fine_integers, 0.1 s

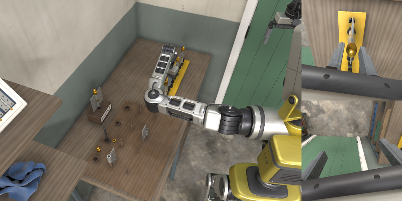R 403 -4 478, 0 0 -100, 0 100 0, 110. L 431 467 153, 0 0 -100, 44 90 0, 31. Base. Camera -503 453 1082, 65 7 -76, 11 -99 0
40345,-435,47755,1,31411,5,11000,43078,46695,15314,7081,30578,56,3054,0,0,0

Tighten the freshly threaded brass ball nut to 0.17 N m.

40345,-434,47749,0,31412,3,11000,43059,46716,15295,7070,30580,58,0,4,1,-1
